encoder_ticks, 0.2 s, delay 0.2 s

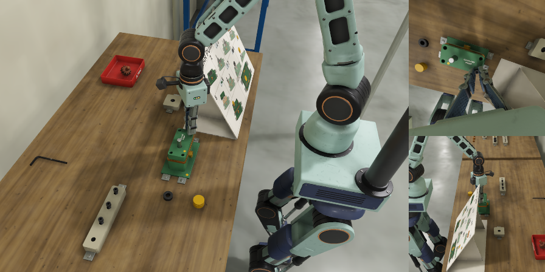R joints 21 20 23 123 -12 39 -22, 424 -4 104, 1 0 -100, 53 -85 0, 12. Torso joints 409. Base. Camera 254 703 822, 12 -68 -72, -98 -21 3
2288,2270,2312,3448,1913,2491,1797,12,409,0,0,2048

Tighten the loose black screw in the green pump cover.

2178,2258,2185,3449,1984,2487,2293,0,409,0,0,2048
